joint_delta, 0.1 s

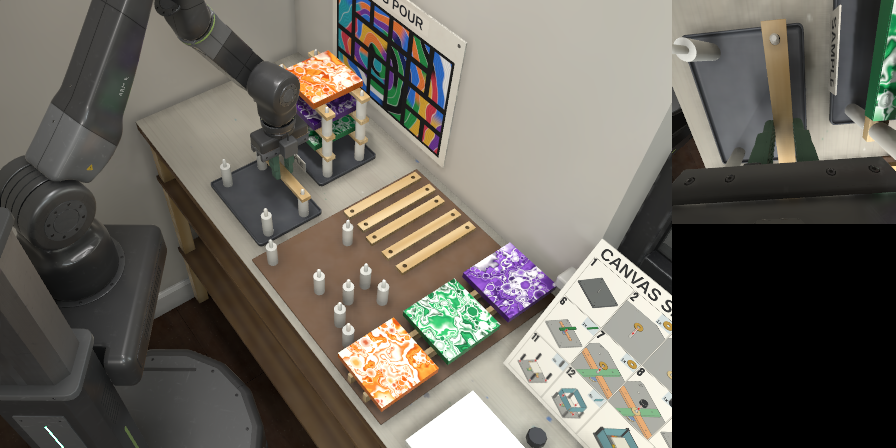R joints 41 51 97 0 32 -76, 361 -346 876, 0 0 -100, 58 -81 0, 21. Torso joints 538. Base. Camera -627 -461 1919, 63 0 -78, 0 -100 0

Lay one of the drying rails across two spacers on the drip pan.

R500501500500500500510 B500500500
